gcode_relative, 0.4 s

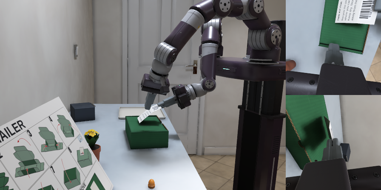R 472 58 147, 90 -20 -39, 39 -7 92, 0. L 570 150 175, 12 -41 -90, -96 20 -22, 0. Base. Camera 943 1077 413, -35 -92 -19, -94 35 1

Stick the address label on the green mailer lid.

T1 G91 G1 X12.3 Y5.6 Z-30.6 A0.2 B0.2 C0.0 S0.0
T2 G91 G1 X10.9 Y-66.7 Z-24.8 A0.0 B0.1 C-0.3 S0.0
